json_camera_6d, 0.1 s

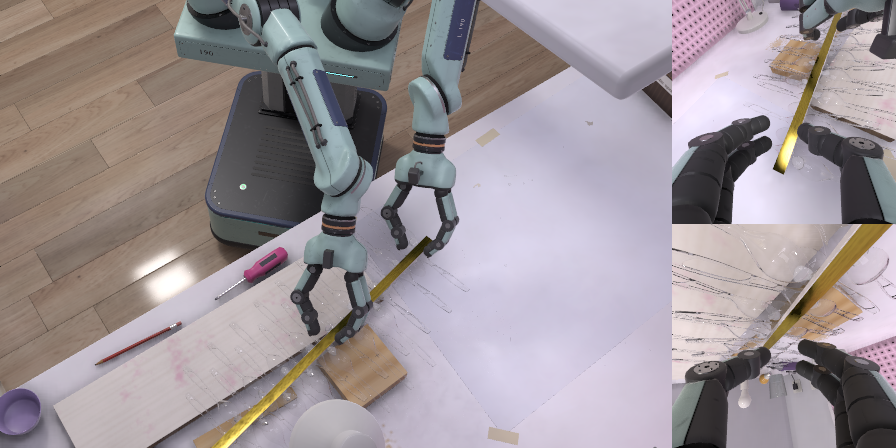R -12 186 1515, -9 97 22, 94 15 -30, 33, tips 0 -29 177, 15 27 178, -15 27 178. L 155 34 1607, -9 96 26, -94 -17 30, 34, tips 0 29 177, 15 -27 178, -15 -28 178. Camera 1510, 3 -48 -87
{"right": {"position": [-0.012, 0.186, 1.515], "rotation": [0.327, -0.177, 0.928, 0.941, 0.154, -0.302], "gripper": 0.033, "thumb": [0.000, -0.029, 0.177], "index": [0.015, 0.027, 0.178], "middle": [-0.015, 0.027, 0.178]}, "left": {"position": [0.155, 0.034, 1.607], "rotation": [-0.328, 0.218, -0.919, -0.940, -0.167, 0.296], "gripper": 0.034, "thumb": [0.000, 0.029, 0.177], "index": [0.015, -0.027, 0.178], "middle": [-0.015, -0.028, 0.178]}}

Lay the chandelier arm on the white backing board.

{"right": {"position": [-0.012, 0.189, 1.518], "rotation": [0.326, -0.178, 0.928, 0.941, 0.153, -0.302], "gripper": 0.034, "thumb": [0.000, -0.029, 0.177], "index": [0.015, 0.027, 0.178], "middle": [-0.015, 0.027, 0.178]}, "left": {"position": [0.155, 0.036, 1.610], "rotation": [-0.330, 0.220, -0.918, -0.940, -0.169, 0.297], "gripper": 0.034, "thumb": [0.000, 0.029, 0.177], "index": [0.015, -0.027, 0.178], "middle": [-0.015, -0.028, 0.178]}}
